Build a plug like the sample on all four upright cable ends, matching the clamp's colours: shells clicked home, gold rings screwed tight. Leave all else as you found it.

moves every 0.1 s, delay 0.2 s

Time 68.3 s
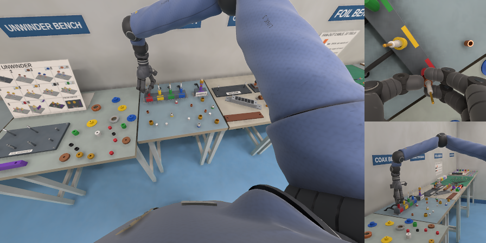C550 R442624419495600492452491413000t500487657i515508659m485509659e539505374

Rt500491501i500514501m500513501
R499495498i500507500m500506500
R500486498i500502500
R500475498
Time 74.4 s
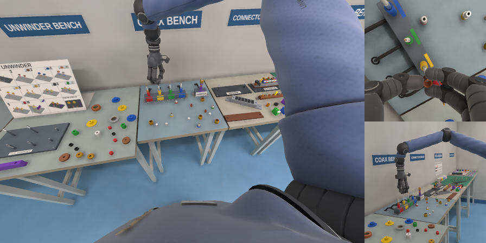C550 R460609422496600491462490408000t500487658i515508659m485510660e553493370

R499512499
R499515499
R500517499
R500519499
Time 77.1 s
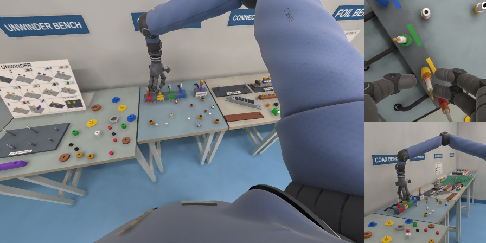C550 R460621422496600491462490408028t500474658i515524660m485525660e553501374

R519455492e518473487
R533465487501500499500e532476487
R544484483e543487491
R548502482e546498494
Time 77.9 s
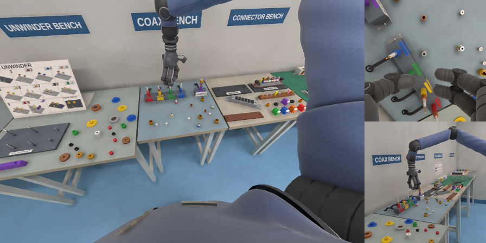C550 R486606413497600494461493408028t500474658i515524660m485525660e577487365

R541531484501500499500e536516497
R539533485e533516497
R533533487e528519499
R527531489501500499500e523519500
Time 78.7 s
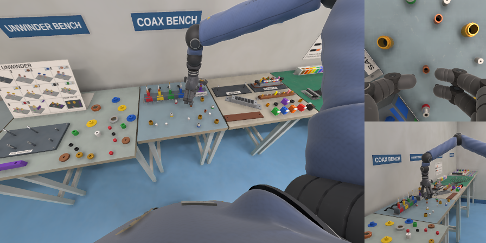C550 R513631403499600497461496408028t500474658i515524660m485525660e604499363

hold
hold
R499505499t500507500i500495500m500496500
R499512499
R500516499i500495500m500496500
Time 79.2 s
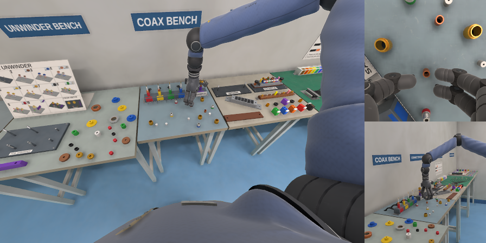C550 R514633403499600497461496408028t500474658i515524660m485525660e605501364

R500514499t500503500i500495500m500496500
R499510499t500502500i500495500m500496500
R499507499t500502500i500495500m500496500
Rt500503500i500495500m500496500
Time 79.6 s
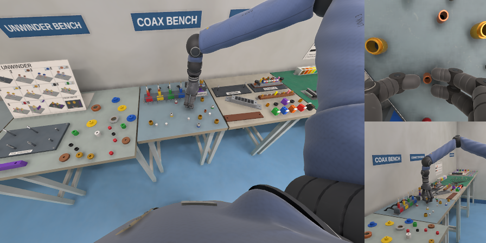C550 R514640403499600496461496408015t500481659i515518660m485520660e604504365

Rt500503500i500495500m500496500
Rt500504500i500495500m500496501
Rt500504500i500495500m500496501
R499499499t500504500i500495500m500495500
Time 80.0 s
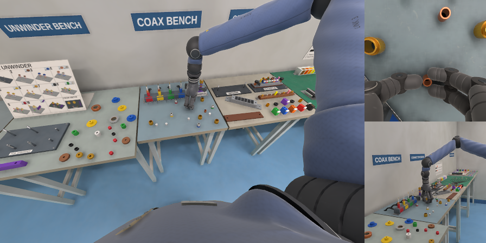C550 R514641403499600496461496408007t500484659i515512660m485515660e604506366

Rt500499500m500494500
Rm500494499
Rt500502499i500499499m500499499
R500497499t500505498i500498499m500499498
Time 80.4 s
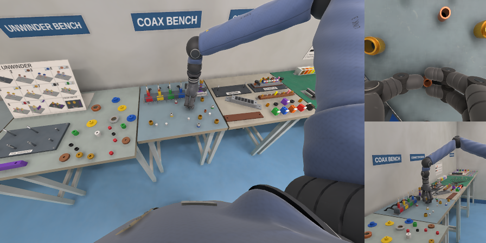C550 R514641403499600496461496408001t500485659i515508660m485511661e604506366

R499488499i500498498
R497476500t500505497m500497498e500487495
R493461502499500501500t500504498e499479492
R488452504
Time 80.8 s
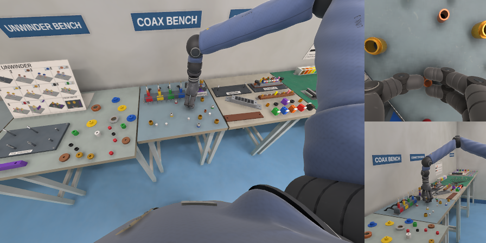C550 R514638403499600496461496408000t500487659i515507660m485511660e604505365

R481449509499500500500
R474453513498500500500t500504498i500498499m500496498
R466461516i500497499e467483504
R460468519e460486506
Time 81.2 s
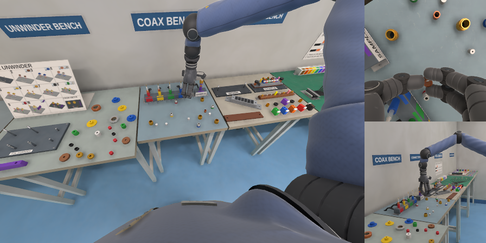C550 R508620406498600495461495408000t500488658i515507659m485511660e602495362

R455475521499500500500i500498499e454492509
R454482522498500501500t500503498e453498511
R456488521t500503499i500499500
R461494519
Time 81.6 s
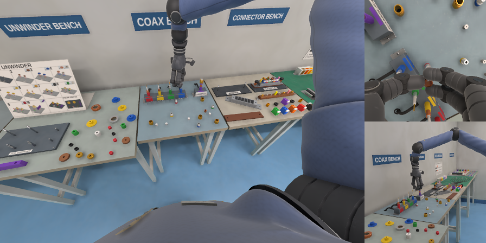C550 R492607414497600493461492408000t500488658i515505659m485511660e587489364

R470497514500500500500t500503498
R480498509t500503498
R490498504m500497498
hold
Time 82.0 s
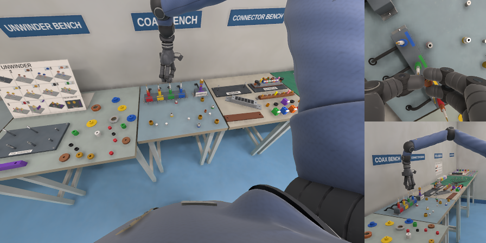C550 R478605422497600491462490408000t500488658i515506659m485511660e570490368

R500499499
hold
hold
R502500502
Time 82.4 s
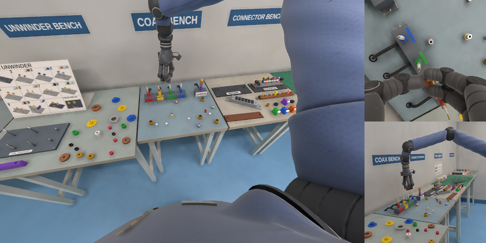C550 R476605423497600491462491408000t500488658i515506659m485512660e567490368

R506502505
R507504506
R505504504
R502504502
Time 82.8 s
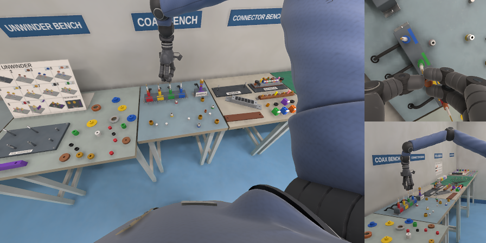C550 R478606424497600491461491408000t500488658i515506659m485512660e568490369

R500504500
R499506499
R499507498
R500509498
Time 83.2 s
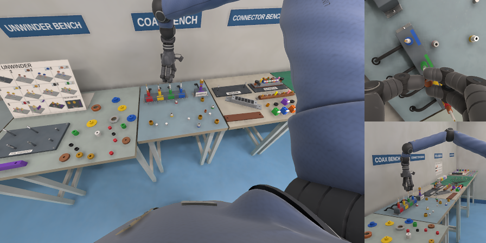C550 R479609425497600491462491408000t500488658i515506659m485512660e568492369

R500512499
R499515499e498511505
R499518499e498511505
R499518499e498512505
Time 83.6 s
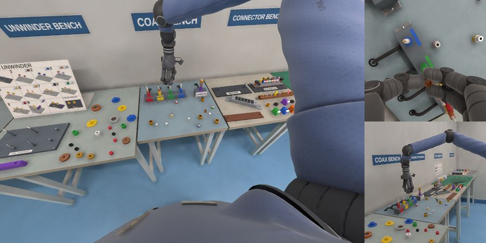C550 R479614425497600491462491408000t500488658i515506659m485512660e568495370

R500517499e499513505
R500513499e499512505
R499509498e499509504
R499506498e499506503
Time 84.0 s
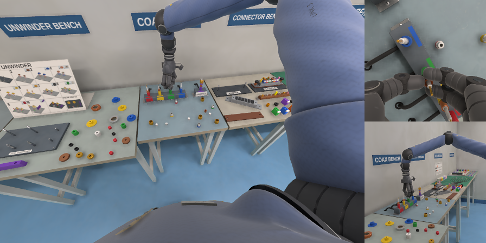C550 R479621425497600491462491408000t500488658i515506659m485512660e568498372

R499504499
hold
Ri500499499m500496499
Rt500503499
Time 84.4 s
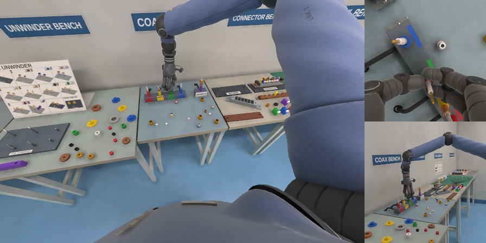C550 R479624425497600491462491408000t500488657i515505659m485512660e568500373

Ri500498499m500495498
Ri500499499m500496498
Rt500499500i500503500m500500499
R499499499t500491502i500512501m500508500
Rt500486501i500515501m500512500
R499498499t500487502i500517502m500512501
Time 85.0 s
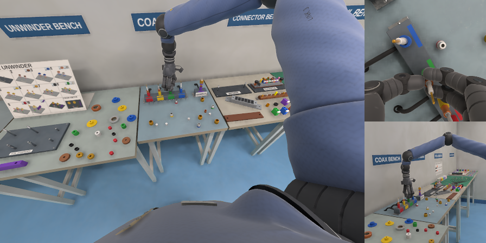C550 R479624425497600491462491408000t500488657i515506659m485512660e568501373

Rt500493500i500512501m500508500
R499495498500501500500i500506500
R500486498500507500500m500501500
R500473498501514500500
